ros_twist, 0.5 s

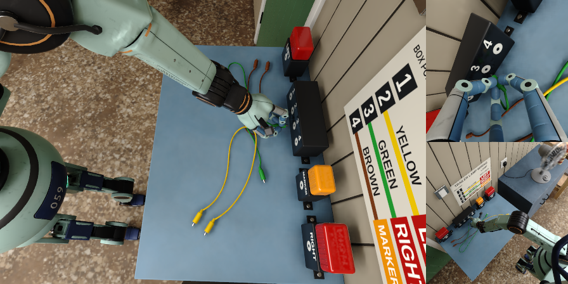R 668 204 46, 74 0 -67, -67 -2 -74, 6, tips 0 -9 144, 11 3 145, -12 4 145. Base. Camera 491 -103 628, -1 39 -92, 100 4 0

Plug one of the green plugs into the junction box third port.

twist: {linear: {x: 0.025, y: -0.003, z: 0.005}, angular: {x: 0.00, y: 0.00, z: 0.00}}
gripper: {position: 0.000}
thumb: {thumb_x: 0.000, thumb_y: 0.000, thumb_z: 0.000}
index: {index_x: 0.000, index_y: 0.000, index_z: 0.000}
middle: {middle_x: 0.000, middle_y: 0.000, middle_z: 0.000}
cmd_vel: {linear: {x: 0.000, y: 0.000}, angular: {z: 0.000}}
